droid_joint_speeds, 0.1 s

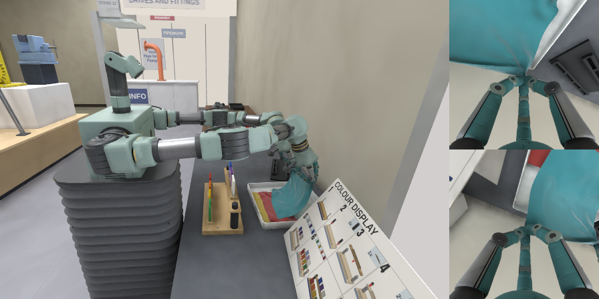R joints 98 11 -99 50 -121 82 116, 748 -109 194, 44 -2 -90, 12 99 4, 0, tips 0 -2 147, 9 5 148, -6 6 149. L joints 88 11 -82 49 -137 86 157, 754 110 163, 45 -2 -90, -72 59 -37, 0, tips 0 7 148, 6 -6 149, -7 -5 148. Torso joints 340. Base. Camera 331 -830 617, 9 93 -37, 100 -9 1

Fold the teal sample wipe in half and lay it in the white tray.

[-0.12, 0.01, -0.01, 0.04, -0.08, -0.16, 0.13, 0.95, 0.000, 0.000, 0.000, 0.000, 0.000, 0.000, 0.000, 0.000, 0.000, -0.13, -0.02, 0.02, -0.06, -0.06, -0.20, 0.07, 0.95, 0.000, 0.000, 0.000, 0.000, 0.000, 0.000, 0.000, 0.000, 0.000, 0.000, 0.000, 0.000, 0.00]
